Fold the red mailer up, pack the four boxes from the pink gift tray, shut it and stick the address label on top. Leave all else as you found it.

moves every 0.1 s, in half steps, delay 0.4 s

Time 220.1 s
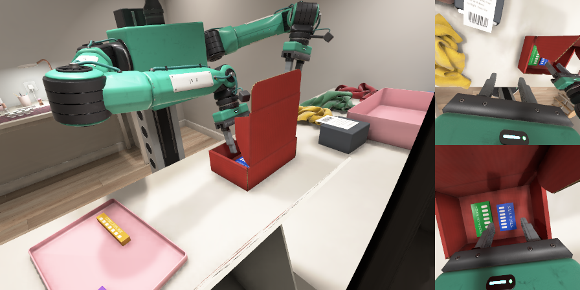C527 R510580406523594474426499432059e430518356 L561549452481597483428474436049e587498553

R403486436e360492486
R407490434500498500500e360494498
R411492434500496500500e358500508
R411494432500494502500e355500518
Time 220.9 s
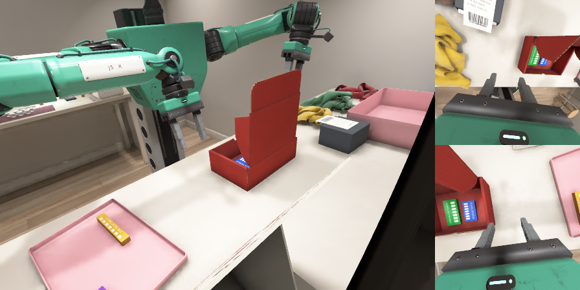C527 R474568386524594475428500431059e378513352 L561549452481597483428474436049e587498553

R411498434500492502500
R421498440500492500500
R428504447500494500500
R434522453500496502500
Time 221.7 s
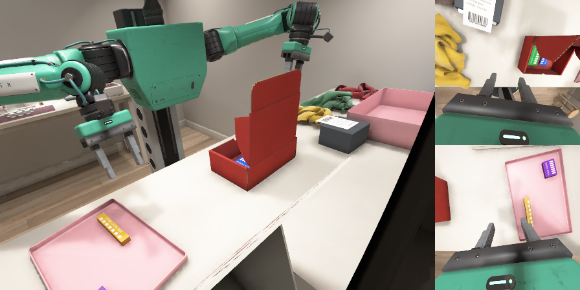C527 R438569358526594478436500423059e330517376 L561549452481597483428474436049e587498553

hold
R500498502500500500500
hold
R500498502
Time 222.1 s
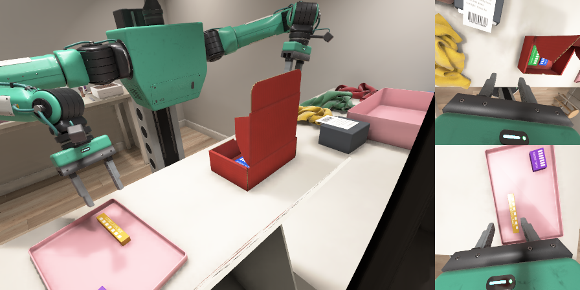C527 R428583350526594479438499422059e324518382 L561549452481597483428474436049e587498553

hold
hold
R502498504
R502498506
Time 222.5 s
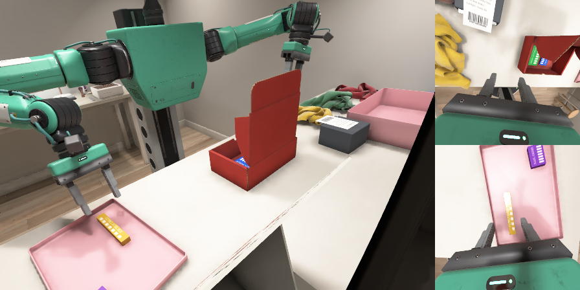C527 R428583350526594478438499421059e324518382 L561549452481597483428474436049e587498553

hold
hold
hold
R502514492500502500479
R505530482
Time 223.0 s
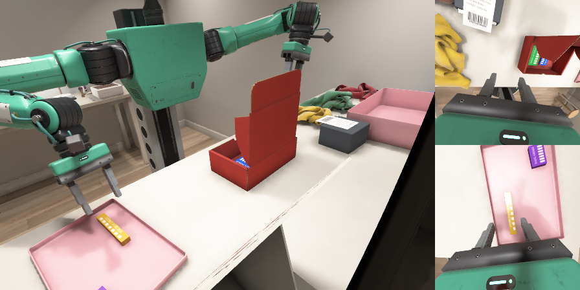C527 R428583351526594478438499421059e324518382 L561549452481597483428474436049e587498553

R509540480500502498500
R509542482500502498500
R511542488
R510538490
R508528494
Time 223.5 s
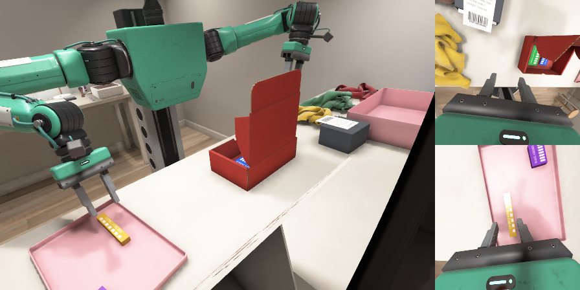C527 R429588348526594478437499422038e326519380 L561549452481597483428474436049e587498553

R504518496
hold
hold
hold
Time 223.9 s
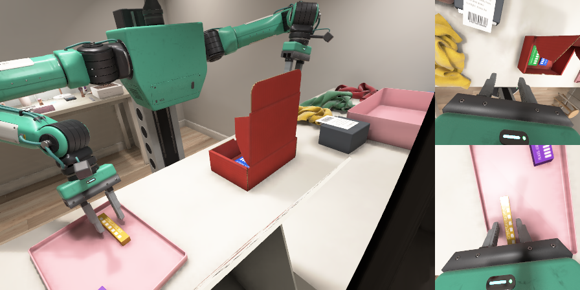C527 R431597345527594479437500423038e330520376 L561549452481597483428474436049e587498553

R500500502500500500462
hold
hold
hold
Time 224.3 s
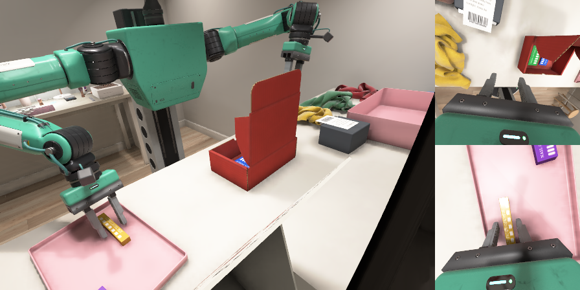C527 R432598345527594479437500423038e330520376 L561549452481597483428474436049e587498553

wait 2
R485458511
R473418521
R481400525
R503406526500502500500
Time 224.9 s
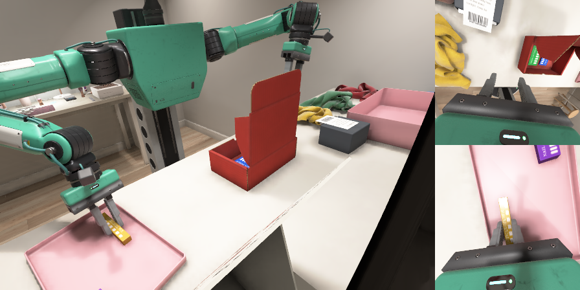C527 R432598345527594479437500423018e330520376 L561549452481597483428474436049e587498553

R538412540
R568422555500504500500
R583444564500504500500e575490433 Le500500496
R585470566500506500500e587484430
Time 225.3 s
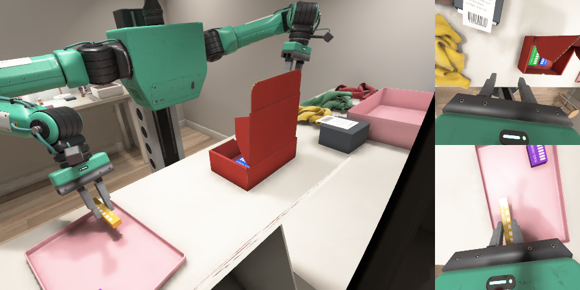C527 R429583349527594478437500423018e324518381 L561549452481597483428474436049e587498553

R585486568500506500500
R587496572500506500500
R591498572500508500500
R593500574500508498500
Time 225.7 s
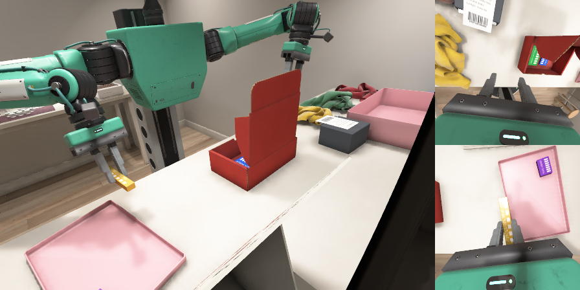C527 R442569360526594478434500425018e338516370 L561549452481597483428474436049e587498553

R591500574500506498500e642490452
R589498574500506498500e650488465
R589498574500506500500e649492473
R589504572500506500500e653502487
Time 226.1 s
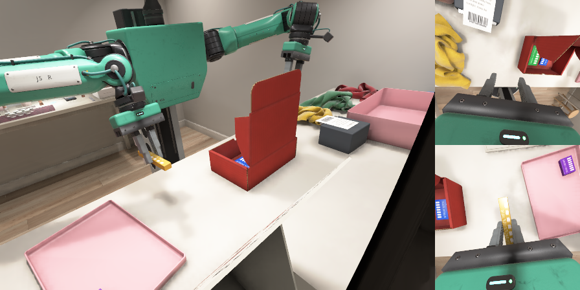C527 R461569374524594476430500429018e364515356 L561549452481597483428474436049e587498553

R593508570e650502499
R597510564e644504510
R604510557500500498500e635508520
R606514545e621510525
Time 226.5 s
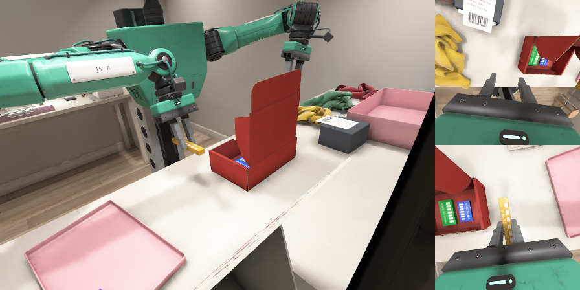C527 R479569389523594475427500432018e395513350 L561549452481597483428474436049e587498553

R593526524
R574538505
R546558494
R525572489
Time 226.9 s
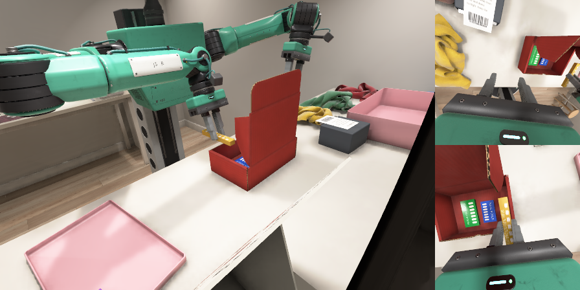C527 R501571402522594474426499433018e424514354 L561549452481597483428474436049e587499553

R508576492
R500566496
R498550498e500522502
R496534498e500514502
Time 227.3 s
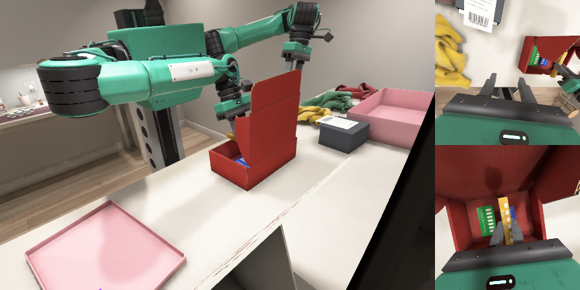C527 R515581404523594475426500433018e434521357 L561549452481597483428474436049e587499553

R496516500
R496506500
hold
hold
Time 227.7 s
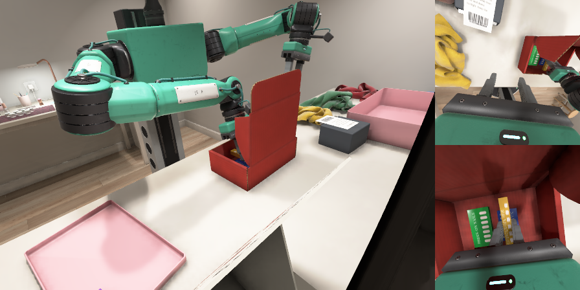C527 R516594403523594475426500433018e434527358 L561549452481597483428474436049e587498553

hold
hold
R496498500
R496498498
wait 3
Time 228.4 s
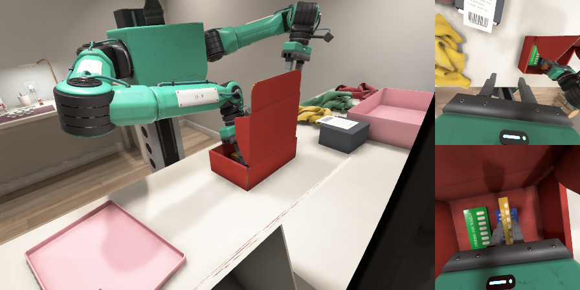C527 R516596403523594475426500433018e434528358 L561549452481597483428474436049e587498553

R498498500500500500515
R498498500500500500511
hold
hold
R494480506
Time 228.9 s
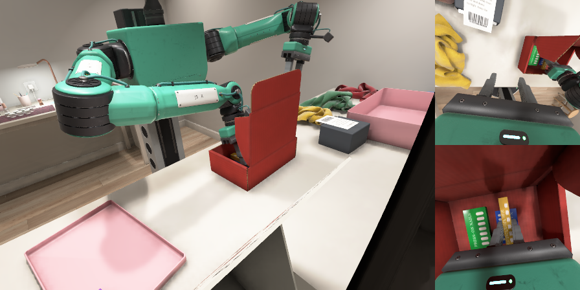C527 R516596402523594475426500433027e433528357 L561549452481597483428474436049e587498553

R487448513
R477422517
R467412521e486452491
R451418512e471452487
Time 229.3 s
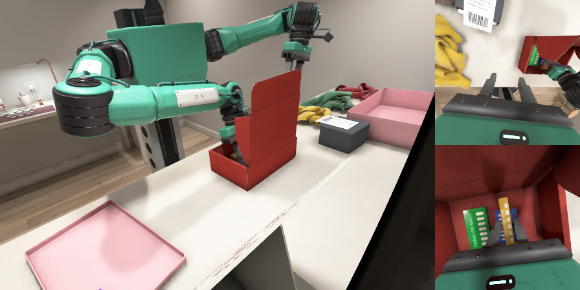C527 R516595403523594475426500433029e433527357 L561549452481597483428474436049e587498553

R432432493e443458481
R413452472
R404464454
R404480442
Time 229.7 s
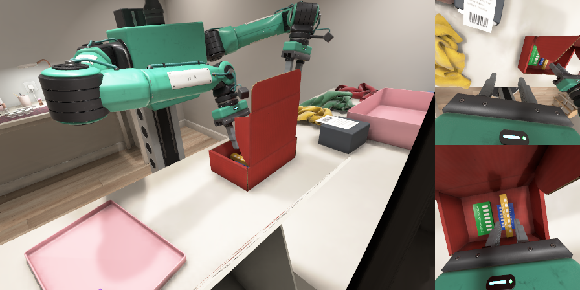C527 R509578406523594475426500433029e430518356 L561549452481597483428474436049e587498553

R411488432
R425492421500498502500e372496496
R440492407500494502500e374492504
R450494398500492500500
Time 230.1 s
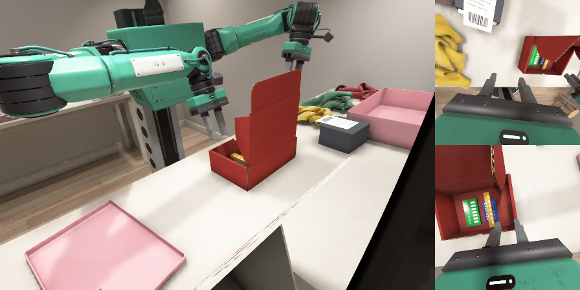C527 R491570398523594475426500433029e408514351 L561549452481597483428474436049e587498553

R453496396500492500500
R451498396500492500500
R448500398500492500500
R446498398500492500500e423502527
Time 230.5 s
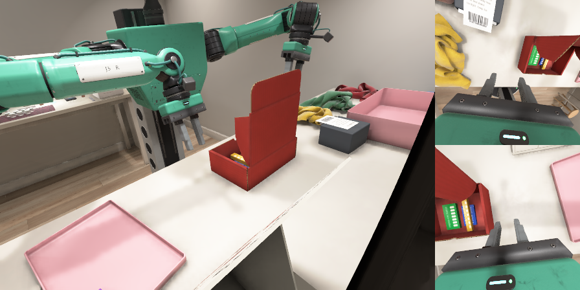C527 R478569379524594476429500430029e382514351 L561550452481597483428474436049e587499553

R446498398498490500500e433500527
R446498398498490500500e443500526
R446500400500490500500
R450496404500490500500
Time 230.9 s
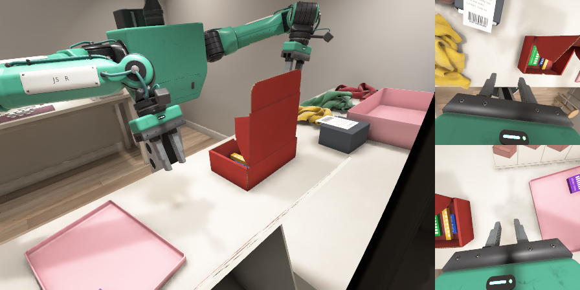C527 R468569357526594478433501426029e362515357 L561549452481597483428474436049e587498553

R452498408498490500500
R456500414498492500500
R457506422500494500500
R459520426500496502500
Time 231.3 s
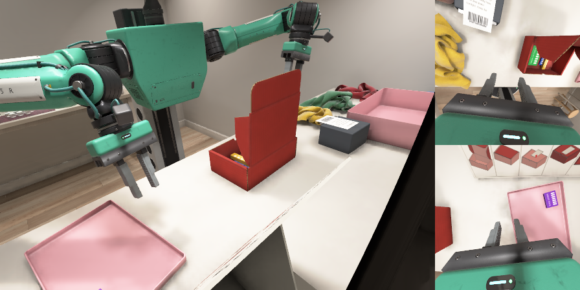C527 R457569336527594480439501421029e350516362 L561549452481597483428474436049e587498553

R463538430498496502500
R467554436498496500500e502506496
R469566443
R476554457498498500500
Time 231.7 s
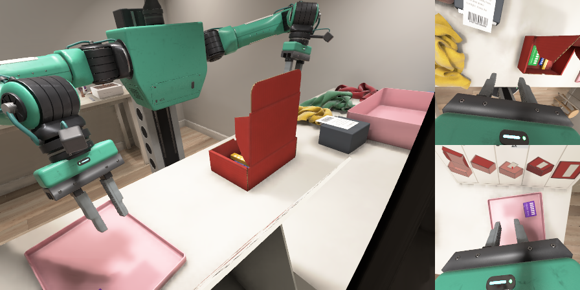C527 R448570318528594481443501418029e347517364 L561549452481597483428474436049e587498553

R487528481
hold
R500496502500500500500
hold
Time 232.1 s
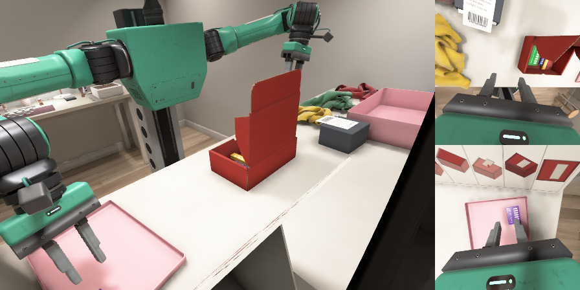C527 R442583306529594481445500416029e347519363 L561549452481597483428474436049e587498553

hold
R502512498500500500526
R504526494500498500500
R508536492
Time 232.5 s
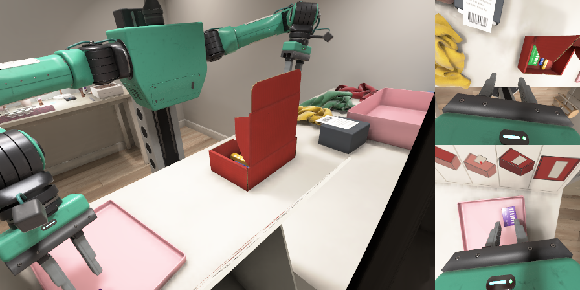C527 R442584305529594481445500416029e347519363 L561549452481597483428474436049e587498553

R508538492
R510540492
R510540492
R510530496
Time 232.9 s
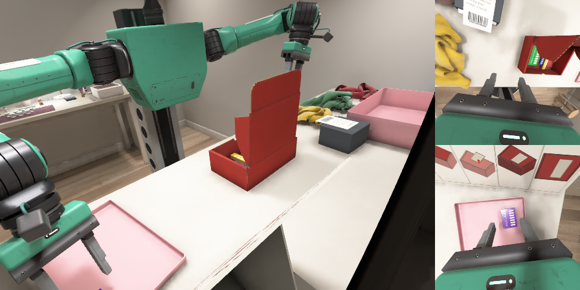C527 R443589304529594482446500416055e349520362 L561549452481597483428474436049e587498553

R506520498
hold
hold
R500498502
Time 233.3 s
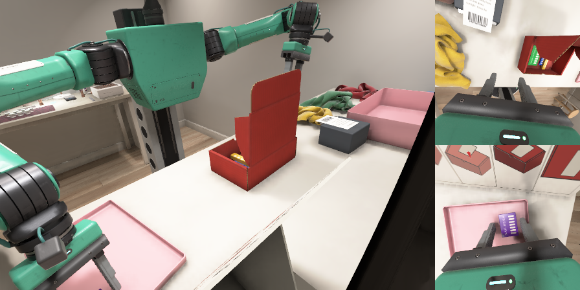C527 R445597302529594482446500416055e353523360 L561549452481597483428474436049e587498553

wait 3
R502498502
hold
R502498502
hold
hold
